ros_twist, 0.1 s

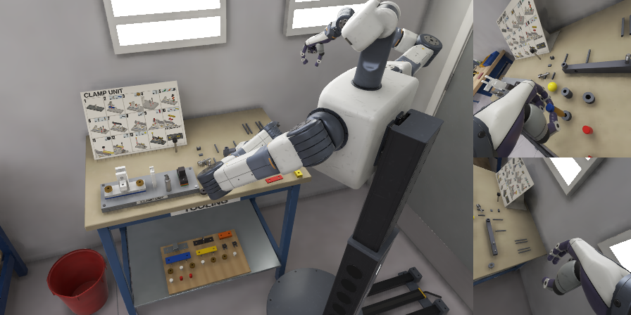R 450 -401 386, 0 -1 -100, 99 17 0, 36, tips 15 21 124, 24 72 125, 6 72 125, -10 40 66, -22 39 59. L 450 12 70, 0 -1 -100, -97 -26 0, 4, tips 18 -33 106, 19 -59 108, 6 -45 63, -10 -43 56, -22 -42 50. Base. Camera -261 879 1015, 51 -58 -63, -74 -67 2

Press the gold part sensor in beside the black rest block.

right_twist: {linear: {x: 0.000, y: 0.000, z: 0.000}, angular: {x: 0.00, y: 0.00, z: 0.00}}
right_gripper: {position: 0.036}
right_thumb: {thumb_x: 0.000, thumb_y: 0.000, thumb_z: 0.000}
right_index: {index_x: 0.000, index_y: 0.000, index_z: 0.000}
right_middle: {middle_x: 0.000, middle_y: 0.000, middle_z: 0.000}
right_ring: {ring_x: 0.000, ring_y: 0.000, ring_z: 0.000}
right_little: {little_x: 0.000, little_y: 0.000, little_z: 0.000}
left_twist: {linear: {x: 0.040, y: 0.046, z: 0.102}, angular: {x: 0.00, y: 0.00, z: -0.18}}
left_gripper: {position: 0.000}
left_thumb: {thumb_x: 0.000, thumb_y: 0.000, thumb_z: 0.000}
left_index: {index_x: 0.000, index_y: 0.000, index_z: 0.000}
left_middle: {middle_x: 0.000, middle_y: 0.000, middle_z: 0.000}
left_ring: {ring_x: 0.000, ring_y: 0.000, ring_z: 0.000}
left_little: {little_x: 0.000, little_y: 0.000, little_z: 0.000}
cmd_vel: {linear: {x: 0.000, y: 0.000}, angular: {z: 0.00}}
